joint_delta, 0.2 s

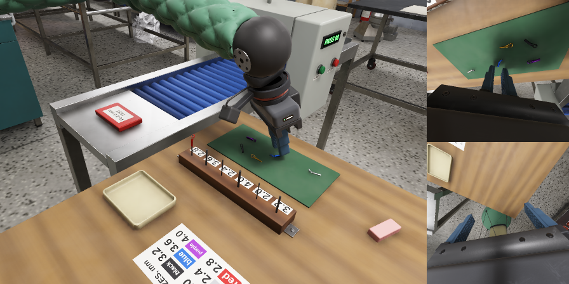R joints 111 49 -88 120 -69 99 -107, 619 -168 214, 0 0 -100, 0 -100 0, 110. L joints 100 29 -103 76 81 -77 70, 1009 171 32, 32 13 -94, -37 93 0, 16. Torso joints 502. Camera 899 -299 365, -4 81 -58, 100 8 4

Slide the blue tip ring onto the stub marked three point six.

L495502501502498507486500
